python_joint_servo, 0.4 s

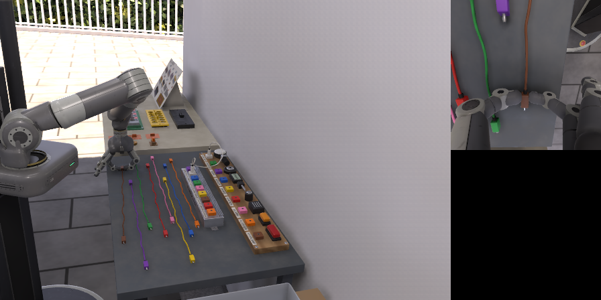R joints -30 68 61 111 122 -66 125, 169 490 2, 0 0 -100, -91 -40 0, 9, tips 0 -19 157, 30 111 168, 0 14 159, -30 111 168. Torso joints 772. Base. Camera 910 -1108 863, -15 91 -39, 98 19 6
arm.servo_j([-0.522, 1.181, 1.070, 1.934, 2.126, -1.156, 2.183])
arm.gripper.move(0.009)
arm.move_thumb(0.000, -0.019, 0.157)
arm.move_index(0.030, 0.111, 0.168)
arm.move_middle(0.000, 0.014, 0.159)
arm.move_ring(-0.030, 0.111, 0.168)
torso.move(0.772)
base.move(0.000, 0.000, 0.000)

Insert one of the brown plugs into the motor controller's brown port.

arm.servo_j([-0.513, 1.161, 1.088, 1.939, 2.156, -1.171, 2.176])
arm.gripper.move(0.000)
arm.move_thumb(0.000, -0.015, 0.156)
arm.move_index(0.030, 0.100, 0.175)
arm.move_middle(0.000, 0.006, 0.156)
arm.move_ring(-0.030, 0.100, 0.175)
